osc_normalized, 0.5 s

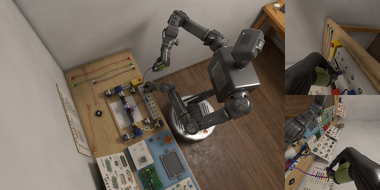R 507 -67 423, 74 20 -64, -25 97 1, 1, tips 16 36 125, 16 58 126, 7 45 65, -10 42 58, -21 41 53. L 553 -71 84, 66 23 -72, -30 95 3, 0, tips 16 -40 125, 17 -52 126, 7 -43 68, -10 -41 60, -21 -41 55. Base. Camera 705 488 1424, -9 -37 -92, -99 17 3

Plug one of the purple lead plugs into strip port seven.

[0.000, 0.000, -0.002, 0.000, 0.000, 0.000, 1.00, 0.000, 0.000, 0.000, 0.000, 0.000, 0.000, 0.000, 0.000, 0.000, 0.000, 0.000, 0.000, 0.000, 0.000, 0.000, -0.001, 0.000, -0.002, -0.016, -0.019, 0.000, 1.00, 0.000, 0.000, 0.000, 0.000, 0.000, 0.000, 0.000, 0.000, 0.000, 0.000, 0.000, 0.000, 0.000, 0.000, 0.000, 0.000, 0.000, 0.000]
